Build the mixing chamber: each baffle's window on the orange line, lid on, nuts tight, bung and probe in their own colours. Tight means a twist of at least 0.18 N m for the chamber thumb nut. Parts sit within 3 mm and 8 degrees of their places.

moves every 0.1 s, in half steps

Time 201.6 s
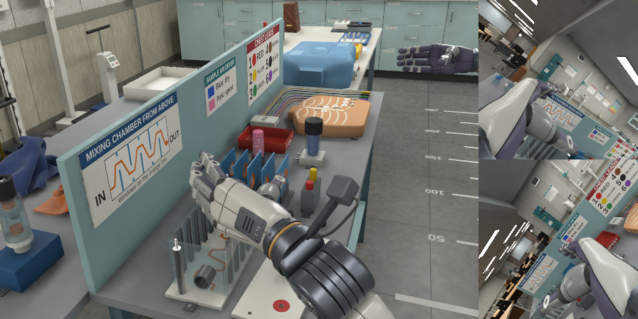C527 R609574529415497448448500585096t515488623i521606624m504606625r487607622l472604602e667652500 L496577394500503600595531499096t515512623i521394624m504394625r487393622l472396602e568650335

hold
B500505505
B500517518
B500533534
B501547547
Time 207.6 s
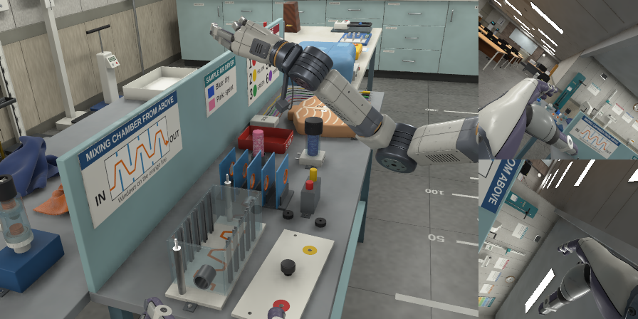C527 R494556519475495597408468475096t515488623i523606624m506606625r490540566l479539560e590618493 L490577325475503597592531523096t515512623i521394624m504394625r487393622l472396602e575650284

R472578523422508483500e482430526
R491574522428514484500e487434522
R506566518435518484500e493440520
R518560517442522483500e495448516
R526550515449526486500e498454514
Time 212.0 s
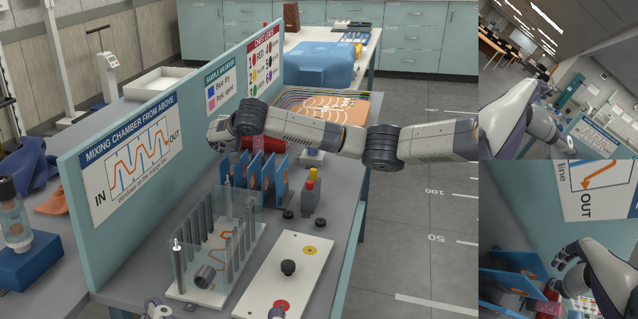C527 R485633533518575564406493535020t515530624i524564626m506564625r490540566l478539560e579615487 L490577325475503597592531523096t515512623i521394624m504394625r487393622l472396602e575650284

R497526500t500506500i500494500m500495500
R497548500i500494500
R499552498t500505500i500493500m500495500
R499538498t500505500i500493500m500495500
R500518500501500502500t500504500i500493499m500495500
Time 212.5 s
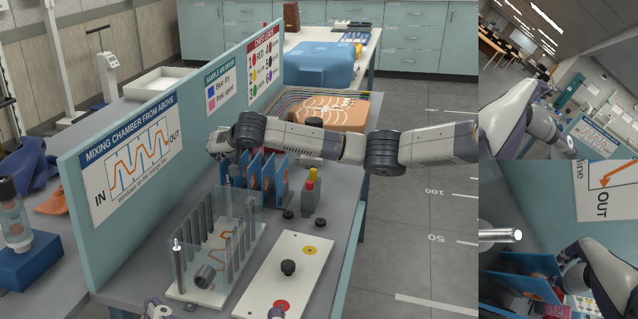C527 R484641533518575564406493535005t515537625i524556626m506557625r490540566l478539560e579618486 L490577325475504597592531523096t515512623i521394624m504394625r487393622l472396602e575650284

R500506500t500505500i500495499m500495500
Rt500500499i500498500m500495500
Rt501511496i498494498m500496498r500500499l501500499
Rt502521492i497489496m499493495r500500497l501500497
Rt503529487i496487494m499490493
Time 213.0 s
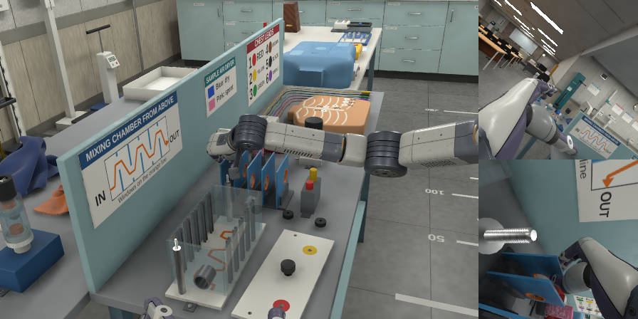C527 R484642533518574564407492535000t515538624i524552626m506553625r490540565l479539559e580619486 L490577325475503597592531523096t515512623i521394624m504394625r487393622l472396602e575650284

Rt503527488r500500497l501500497
Rt504526488i496485493m500488493r500500497l501500497
Rr500500497
R500484500r500500497l500500498
R500458500
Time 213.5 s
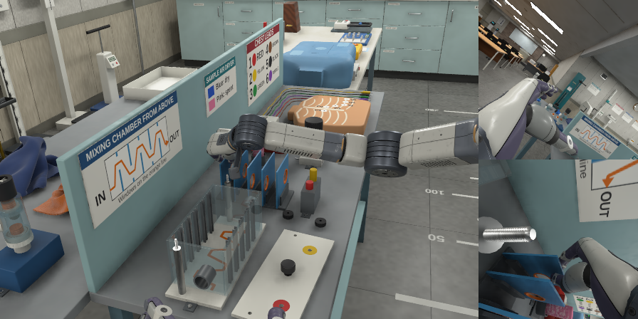C527 R484642533518575564406493535000t514539624i521552626m509553624r490540561l479539555e580619486 L490577325475503597592531523096t515512623i521394624m504394625r487393622l472396602e575650284

R500426497500496500500m496489494r500501497l500500498
R502404493500486500500
R503402488501476502500
R506420481501466502500r499501498l500501499
R507436472503460500500
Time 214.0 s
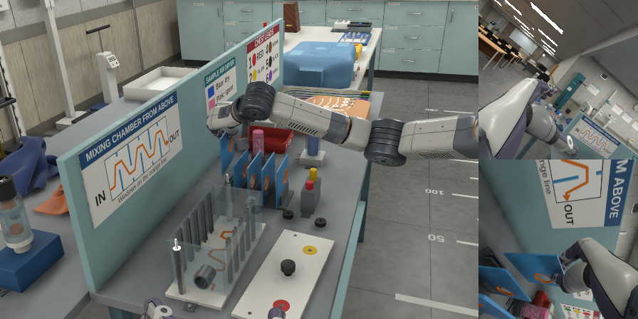C527 R484621530508574567402492520000t514540624i521553626m505553625r490541557l479540552e582613491 L490577325475503597592531523096t515512623i521394624m504394625r487393622l472396602e575650284

R508446467503458500500
R508454461501460502500r500502499l500501499
R508460454501458502500
R509466448501458502500
R509472446503460500500
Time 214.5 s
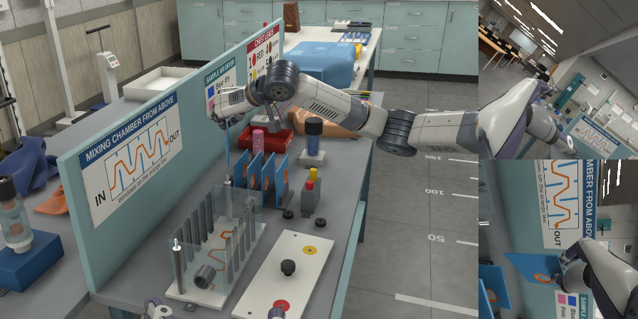C527 R485609520482572567402491484000t514540624i521553626m505553625r490543556l478541551e591610497 L490577325475503597592531523096t515512623i521394624m504394625r487393622l472396602e575650284

R510478443503460500500
R510484443501460502500
R510486440501458502500
R508486441501458502500
R508486441501460502500
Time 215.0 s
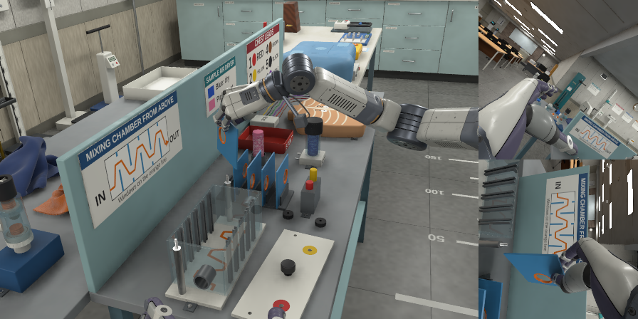C527 R487605505459570558414491450000t514540624i521553626m505553625r490543556l478541551e598608501 L490577325475503597592531523096t515512623i521394624m504394625r487393622l472396602e575650284

R508488441501458502500
R508488441503458500500
R510486443503458500500
R508486441501460502500
R507488442501460502500
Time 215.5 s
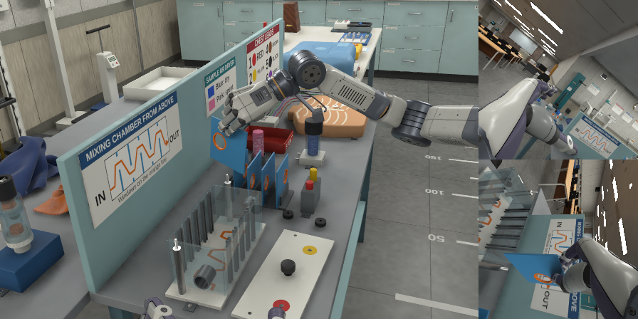C527 R489601489440569541438491422000t514540624i521553626m505553625r490543556l478541551e601607502 L490577325475503597592531523096t515512623i521394624m504394625r487393622l472396602e575650284

R507498442501458502500
R507512442501458502500
R505530454501466502500
R504544472503478500500
R502540489502488499500
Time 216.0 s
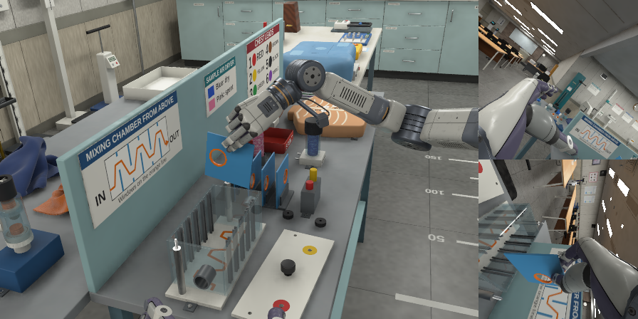C527 R490606476429567522464492407000t514540624i521553626m505553625r490543556l478541551e601610501 L490577325475503597592531523096t515512623i521394624m504394625r487393622l472396602e575650284

R500524497
hold
hold
hold
R502506499499498498500
R502512499499494496500
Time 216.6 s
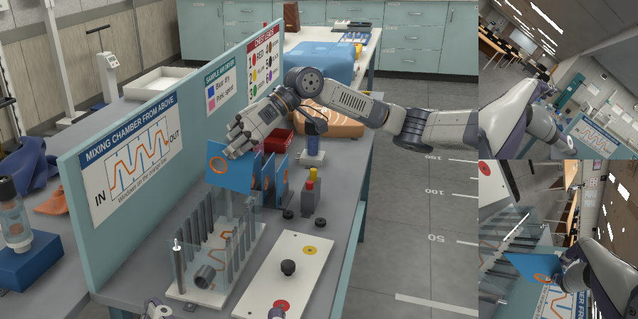C527 R490609475429568520466493406000t514540624i521553626m505553625r490543556l478541551e602611501 L490577325475503597592531523096t515512623i521394624m504394625r487393622l472396602e575650284

R500514500
R498512501500498497500
R500514500
R502514499
R505512496
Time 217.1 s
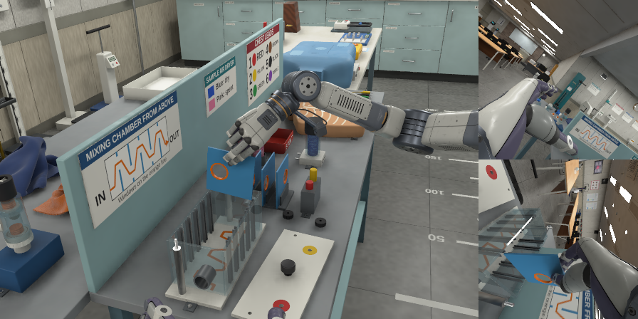C527 R490613475430569518468493405000t514540624i521553626m505553625r490543556l478541551e602612501 L490577325475503597592531523096t515512623i521394624m504394625r487393622l472396602e575650284

R508510497
R504516499t504526489m500489495
R500522500
R498516501
Rm499488493
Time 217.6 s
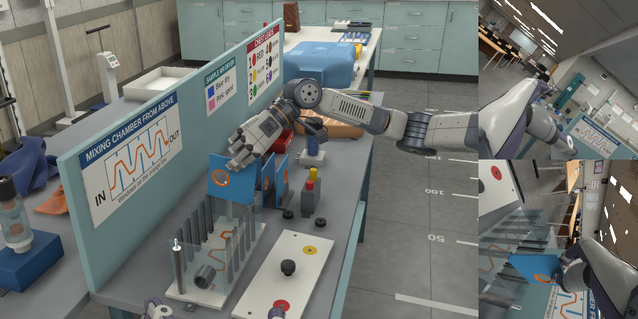C527 R490616475430569518468493405000t513540624i521552626m507553625r490543556l478541551e603613501 L490577325475503597592531523096t515512623i521394624m504394625r487393622l472396602e575650284

hold
hold
R492508503496502491500t504526488m497487493
R485522506490502483500
R484548505491502484500
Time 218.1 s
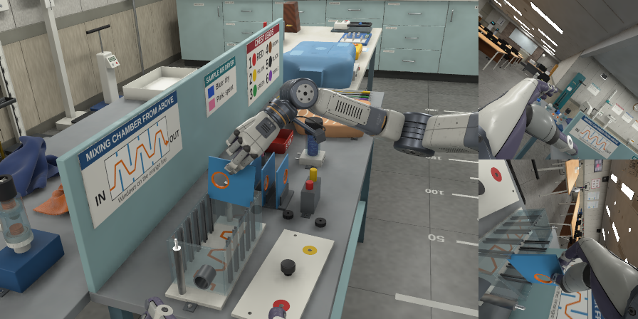C527 R489619476434574517467492406000t514540624i521552626m508553625r490543556l478541551e601614500 L490577325475503597592531523096t515512623i521394624m504394625r487393622l472396602e575650284

R490570503494500489500
R496586501e508522491
R498588501500500497500
R500576500
R499554498
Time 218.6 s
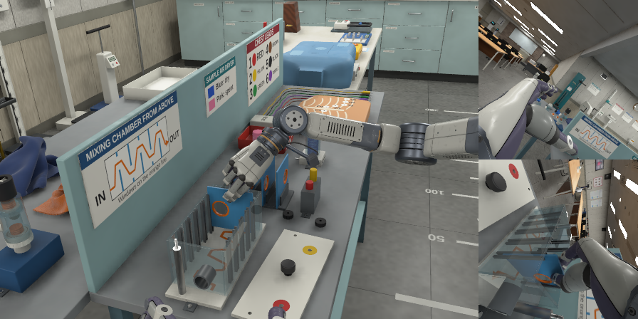C527 R488637476438577515467492406000t514540624i521552626m508553625r490543556l478541551e602619497 L490577325475504597592531523096t515512623i521394624m504394625r487393622l472396602e575650284

R500530500
hold
hold
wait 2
R500500500t502514495i500492497m498493496
R500498500t499500500i500499500m500499500
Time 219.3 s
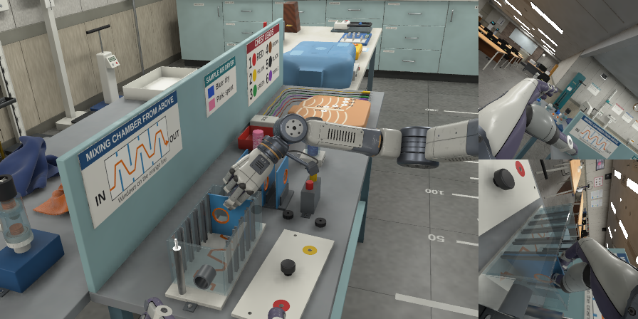C527 R488642476438577515467492406000t514539624i521552626m507553625r490543556l478541551e602620496 L490577325475503597592531523096t515512623i521394624m504394625r487393622l472396602e575650285

Rt500498500i499502500m501502500
R500492500t500496500i500504500m501504500
R500470500500502500500t501491499i500513500m500511499r500499502l500499501
R500446503500506500500t501491500i501512500m500509500r500497503l501497503
R501434512500518500500t501495500i502507499m499506500r500499505l501498505
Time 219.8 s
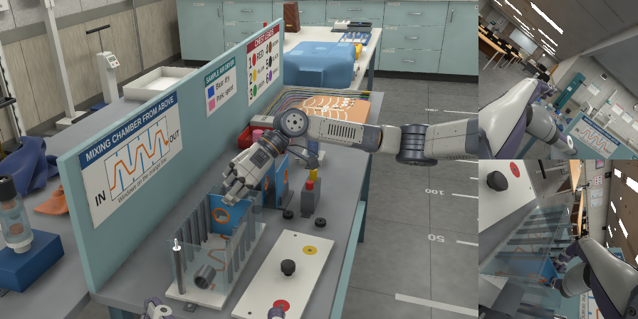C527 R488637476439577516465492407018t514530624i521563626m508563625r490542558l478540552e602618497 L490577325475503597592531523096t515512623i521394624m504394625r487393622l472396602e575650285

R502436519500530500500r500499503
R504448525501538502500i501499500r500500502
R504460532501540502500i501499500r500500502l500500502
R504474539500540500500r500500502
R504482545500540500500r500500502l500500502
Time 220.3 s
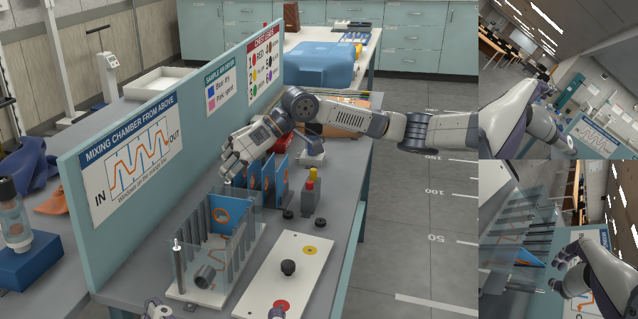C527 R489624484446577534438492422020t515529624i524564625m507565625r490541562l478539557e604613501 L490577325475503597592531523096t515512623i521394624m504394625r487393622l472396602e575650285

R502490546500540500500r500500502
R503496548501540502500r500500502l501500502
R502498549501540502500r500500502
R503498550502540499500
R502498549502540499500r500499501
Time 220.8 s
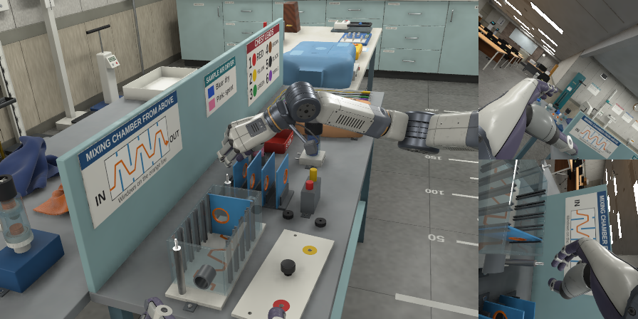C527 R490623497461577551415492448020t515529624i524564625m507565625r490541565l479539559e604613501 L490577325475503597592531523096t515512623i521394624m504394625r487393622l472396602e575650284

R503500548500540500500
R503500548500540500500
R503498550503540500500
R503498550503540500500
R502500549502540499500
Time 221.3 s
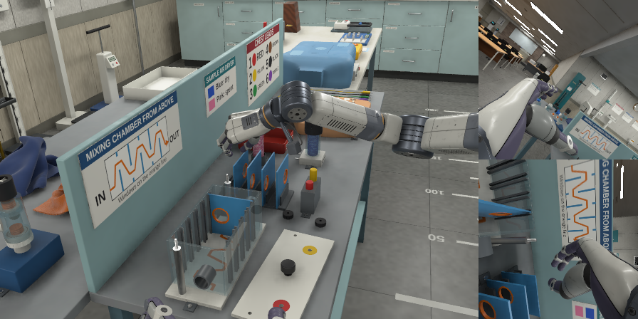C527 R492623510481576562402492480020t515529624i524564625m507565625r490540566l479539560e600615499 L490577325475503597592531523096t515512623i521394624m504394625r487393622l472396602e575650284

R500498550500540500500
R500500550500540500500
R503502550503540500500
R503506550503540500500
R502518549502538499500
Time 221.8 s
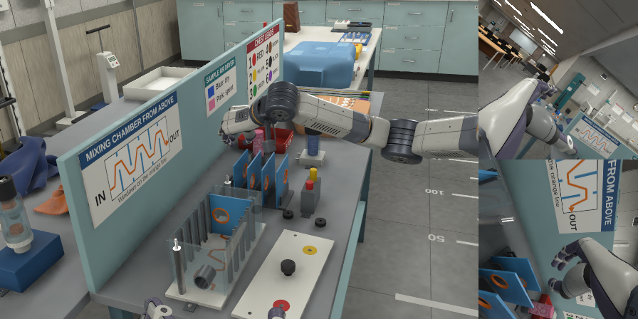C527 R493623523504576565401492515020t515529624i524564625m507565625r490540566l479539560e592616495 L490577325475503597592531523096t515512623i521394624m504394625r487393622l472396602e575650284

R500532543500536500500
R500544527502528499500
R500544513503518500500
R500530503
R501514502500502500500
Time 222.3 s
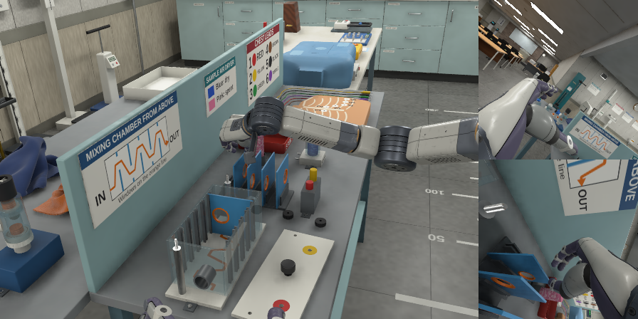C527 R493632529517576563407492535020t515529624i524564625m507565625r490540566l479539560e587618491 L490577325475504597592531523096t515512623i521394624m504394625r487393622l472396602e575650284

hold
R500500500
hold
R498514501t500505500i500496500m499496500
R498540501
R500554500502500499500t500505500i500496500m500496500
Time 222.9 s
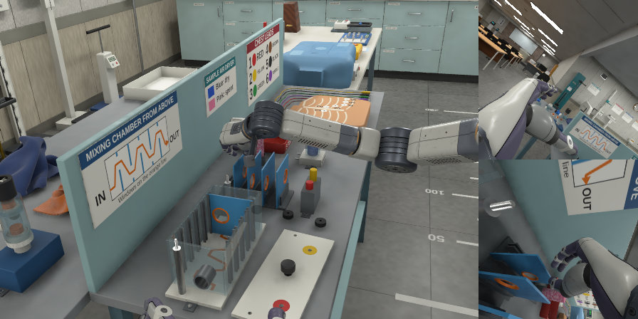C527 R493635529517576563407492535014t515532624i524561625m506562625r490540566l479539560e588619491 L490577325475503597592531523096t515512623i521394624m504394625r487393622l472396602e575650284

R500548500t500504500i500496500m500496500
R501528502t500504500i500496500m500496500
R500512500t500504500i500495500m500496500
Rt500504500i500495500m500496500
Rt500504500i500495500m500496500
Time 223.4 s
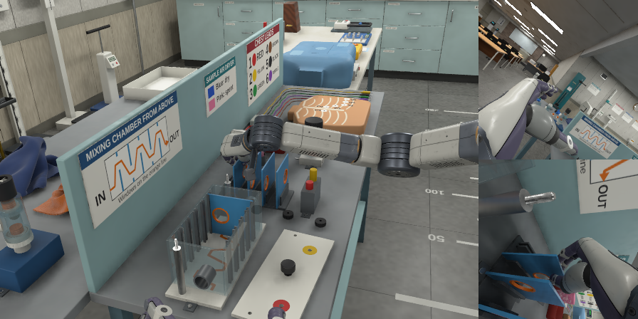C527 R493642529518575563407492535003t515538625i524555625m506556625r490540566l479539560e589622490 L490577325475503597592531523096t515512623i521394624m504394625r487393622l472396602e575650284

Rt500500499m500495500
Rt501507498i499497499m500498499
Rt502518493i498494497m499495496r500501498l500501498
Rt503527488i497490495m499491494r500500497l501500497
Rt503527488i497488494m499489494r500500497l501500497
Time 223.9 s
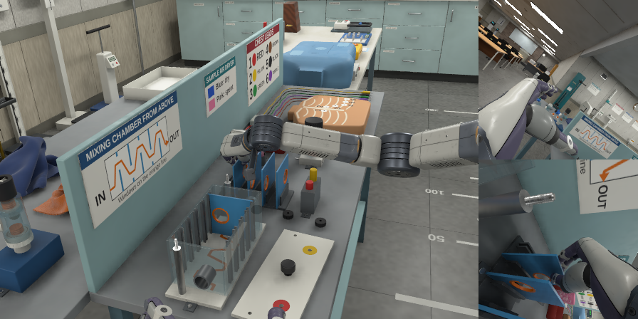C527 R493642529518575563407493535000t515540624i524553625m506555625r490540564l479539558e589622490 L490577325475503597592531523096t515512623i521394624m504394625r487393622l472396602e575650284

R500494500t503525489i497487494r500500497l501500497
R500470500r500500497
R500440500500498500500r500500497l500500498
R500410497500492500500r500500497l500500498
R501396492500484500500
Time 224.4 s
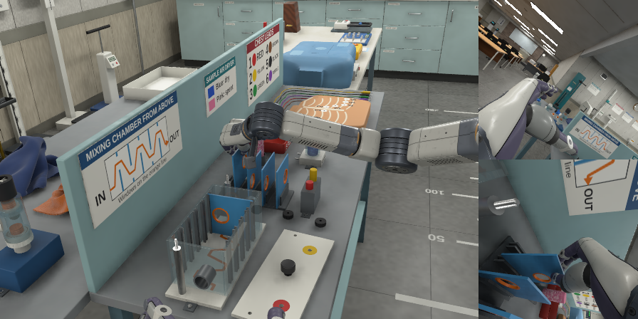C527 R493632529516575564406493533000t515541624i524553625m506555625r490540560l479539554e588618491 L490577325475503597592531523096t515512623i521394624m504394625r487393622l472396602e575650284

R502400483503472500500r500501498l500501498
R501416474503462500500
R500432467503458500500
R497440460501458502500r499501499l500501499e525476524
R496450448501458502500
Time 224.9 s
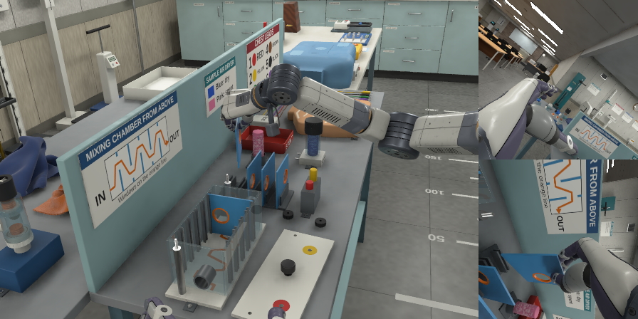C527 R492611522496574567400492503000t515541624i524553625m506555625r490541557l479540552e592612497 L490577325475503597592531523096t515512623i521394624m504394625r487393622l472396602e575650285

R494458439502458503500
R495468434502458503500t504524489m499488494r500501499l500501499
R494476432503458500500
R493486430503458500500
R492494429503458500500
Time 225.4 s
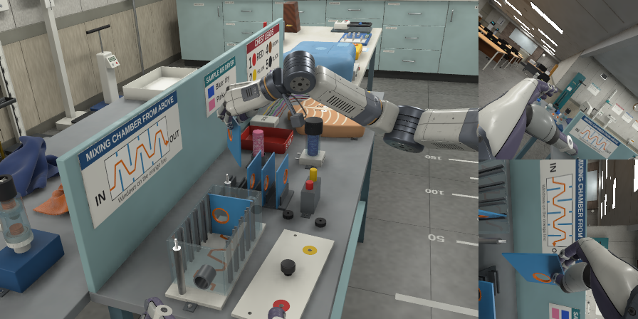C527 R490603507473572564405491470000t515540624i524553625m505554625r490542556l478542551e596609500 L490577325475503597592531523096t515512623i521394624m504394625r487393622l472396602e575650284

R493500428501458502500
R493502430501458502500
R492504429501458502500
R492504429503458500500
R492504429503460500500
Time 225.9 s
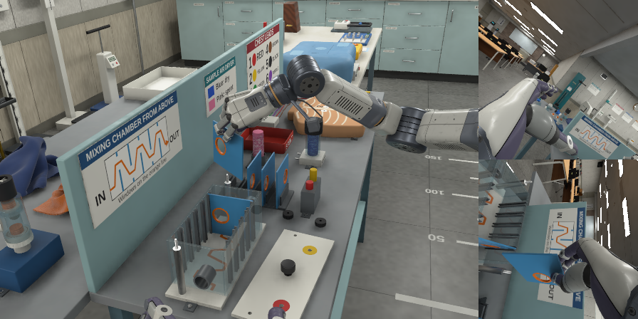C527 R487604487449570550425491435000t515540624i524553625m505554625r490542556l478542551e597610500 L490577325475503597592531523096t515512623i521394624m504394625r487393622l472396602e575650284

R492502429501458502500
R492504429501458502500
R492504429501458502500
R489504426503458500500
R488506424503462500500
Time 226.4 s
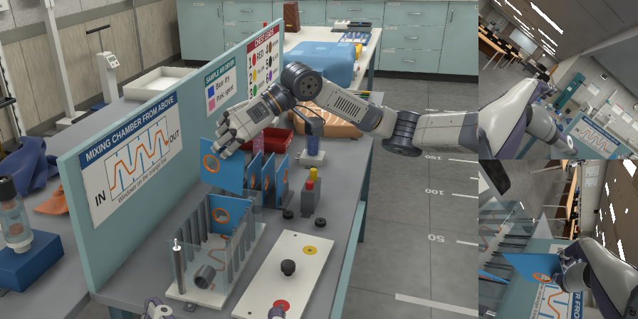C527 R484605468433569529453492412000t515540624i524553625m505554625r490542556l478542551e593612497 L490577325475504597592531523096t515512623i521394624m504394625r487393622l472396602e575650284

R490516437501472502500
R495528456500484500500
R499522478
Rt503524489i496486494r500501499
hold
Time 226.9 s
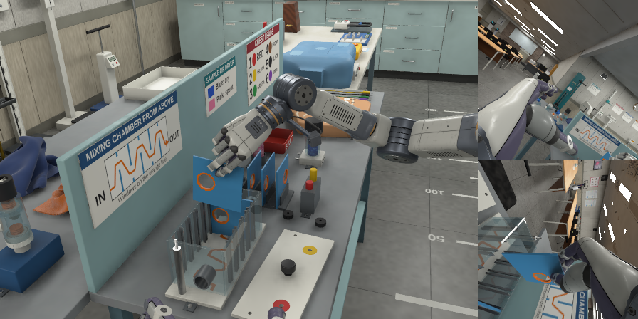C527 R483609457430568520466493406000t515540624i525553625m505554625r490542556l478542551e590614495 L490577325475504597592531523096t515512623i521394624m504394625r487393622l472396602e575650284

hold
R500512503498498501500
R499522506497496502500
R498524504
R500516503
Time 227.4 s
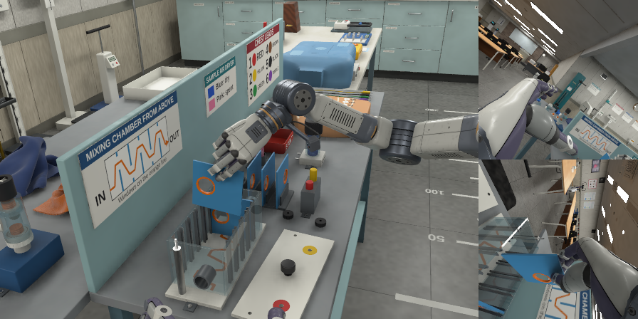C527 R483612458429568518468491406000t514540624i525553625m505554625r490543555l478542551e591616495 L490577325475503597592531523096t515512623i521394624m504394625r487393622l472396602e575650284

R505512496
R509512496
R506520498
R502528499
R500528500
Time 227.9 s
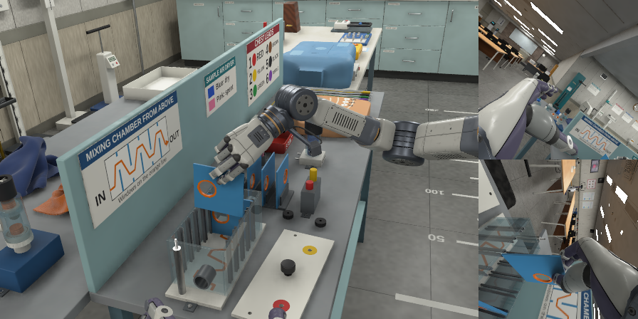C527 R483614458428567518467491406000t511541623i525552625m504555625r490543555l478542551e593617495 L490577324475503597592531523096t515512623i521394624m504394625r487393622l472396602e575650284

R502524499
Rt509524489i495486493m501487492
hold
hold
R502502499t512524489i500487494m499489494
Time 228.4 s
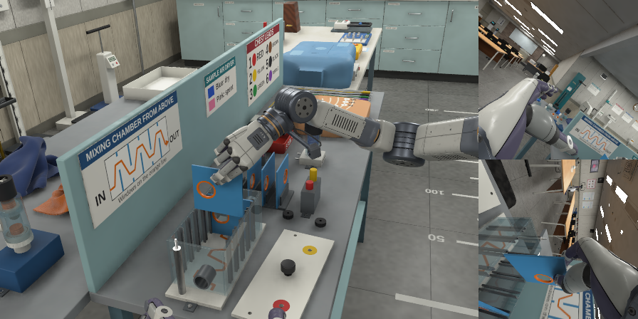C527 R483615458428567518467490406000t509540623i520552625m507554624r490543555l478542551e593617495 L490577324475503597592531523096t515512623i521394624m504394625r487393622l472396602e575650284

R502488499
R502488499
Ri496486493
hold
Rt511524490
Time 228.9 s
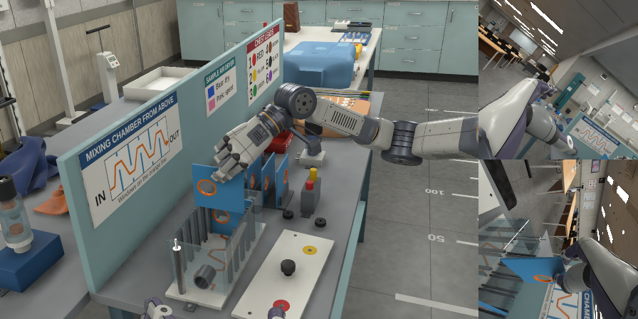C527 R483613458429568518468491406000t511541623i521552625m508555625r490543555l478542551e592616495 L490577325475503597592531523096t515512623i521394624m504394625r487393622l472396602e575650284

Rt512524490i499487495
Rr500497501
hold
Rr500497502
Rt511524489i498487494r500498502
Rr500498502
hold
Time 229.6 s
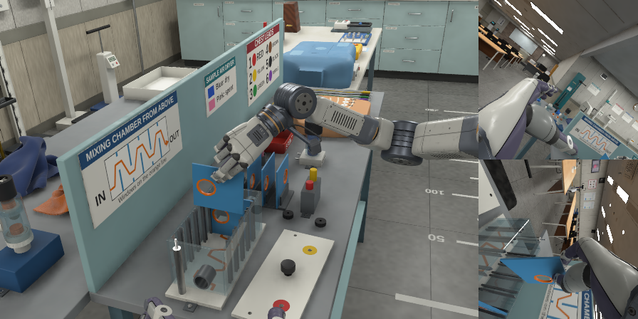C527 R483613458429568518468491406000t511541623i522552625m508555625r490538559l478542551e592616495 L490577325475503597592531523096t515512623i521394624m504394625r487393622l472396602e575650284

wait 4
R500494500494504502500
R500490500489508506500
R502486499488510507500
R503488500488510507500
R500494500
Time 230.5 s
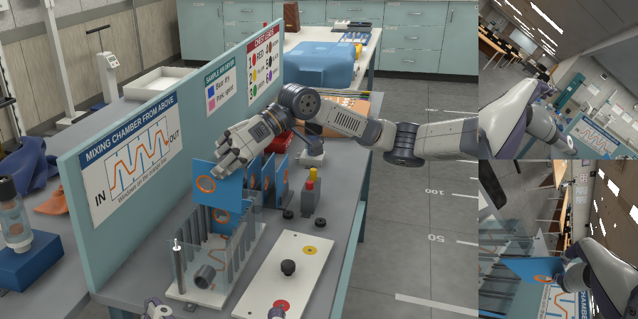C527 R483611458427566517462482409000t511541623i522552625m508555625r490538559l478542551e594618495 L490577325475503597592531523096t515512623i521394624m504394625r487393622l472396602e575650284

R500506500
R499508498
R500510500
R500512500
R500514500
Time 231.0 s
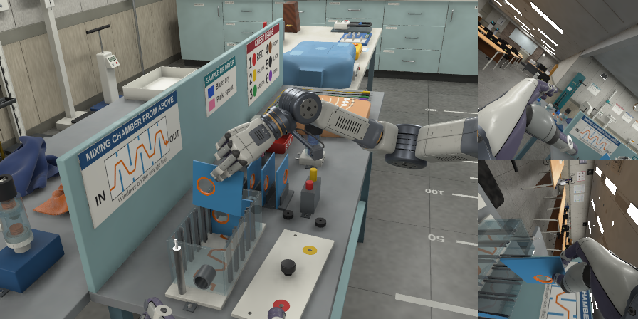C527 R483613457427566517462481410000t511541623i522552625m508555625r490538559l478542551e595619495 L490577325475503597592531523096t515512623i521394624m504394625r487393622l472396602e575650284

R504514499
R508512497
R506516498
R502520499
R498516501
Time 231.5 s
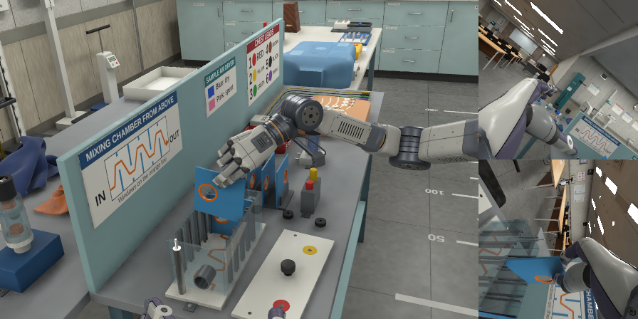C527 R484617457427566517462481410000t511541623i522552625m508555625r490538559l478542551e597620495 L490577325475503597592531523096t515512623i521394624m504394625r487393622l472396602e575650284

hold
hold
hold
R492510503496500491500
R484522505493500480500
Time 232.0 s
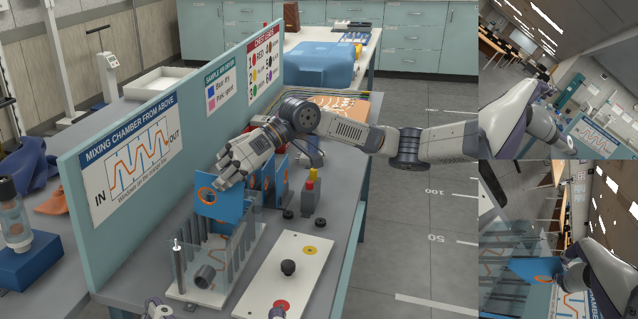C527 R483619458430569516461481410000t511541623i522552625m508555625r490538559l478542551e597620495 L490577325475503597592531523096t515512623i521394624m504394625r487393622l472396602e575650284

R484548505493500480500
R490570503496500488500
R497586502
R498584501499500498500
R500572500
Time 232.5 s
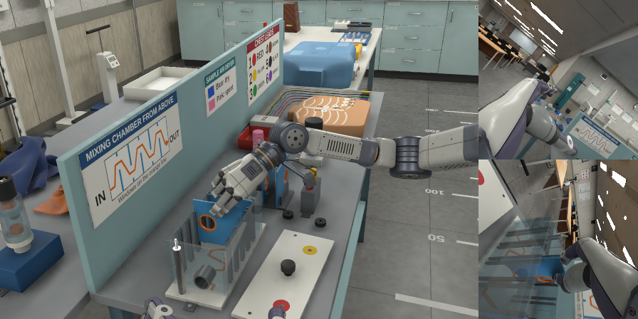C527 R481637458435575514460482410000t511541623i522552625m508555625r490538559l478542551e596625492 L490577325475504597592531523096t515512623i521394624m504394625r487393622l472396602e575650284

R500556500
R502530499
hold
hold
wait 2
Rt506512495i499493497m499494497
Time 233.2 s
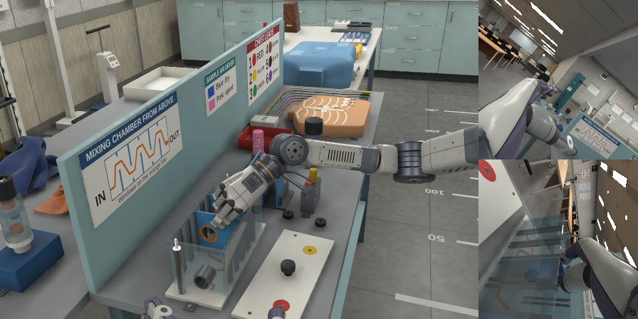C527 R482643458435575514460482410000t511541623i522552625m508555625r490538559l478542551e598627491 L490577325475503597592531523096t515512623i521394624m504394625r487393622l472396602e575650284

R498498501t499500500i500499500m500499500
R498496501t500498500i500502500m500502500
R500492500t501497500i500504500m500504500
R501468502500502500500t502491500i500512501m500510500r500500502l500499501
R502442506500506500500t503491500i501511500m499508500l501497503
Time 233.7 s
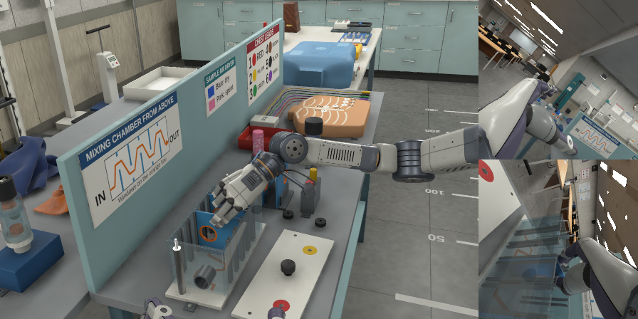C527 R482640458435575514459482410008t511536624i522558626m509560625r490538559l478542551e597626491 L490577325475503597592531523096t515512623i521394624m504394625r487393622l472396602e575650284

R505424516502518499500i501507500r500501505l500499504
R510426530500530497500t502498500m498501500l500499503
R515442544500538497500i501500500l500499505
R518464554500540497500t501500501
R518480561502542496500r500501501l501500504
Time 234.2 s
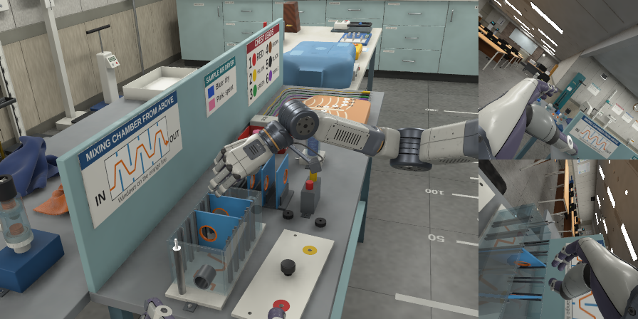C527 R484625466441576528441483421020t514529624i523565626m506565625r490539564l478539557e598620495 L490577325475503597592531523096t515512623i521394624m504394625r487393622l472396602e575650284

R518492564502542496500r500501501
R519496566502542496500r500501501
R519498566500542497500r500501501e510506500
R519498566502544496500
R519500566502542496500
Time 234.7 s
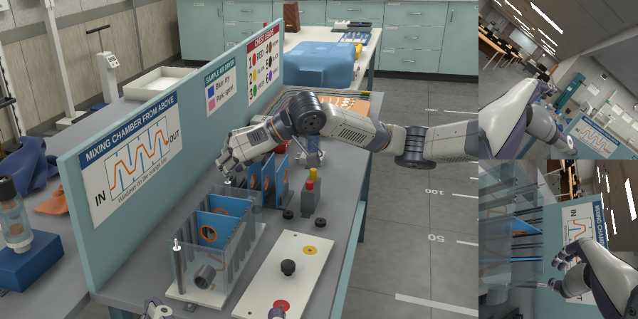C527 R489623483457577547416485448021t514529625i524565626m506565625r490540565l479539560e601621496 L490577325475503597592531523096t515512623i521394624m504394625r487393622l472396602e575650284

R518498567502542496500
R519498568502542496500
R518498567503542498500
R518498567503542498500
R518498567502542496500
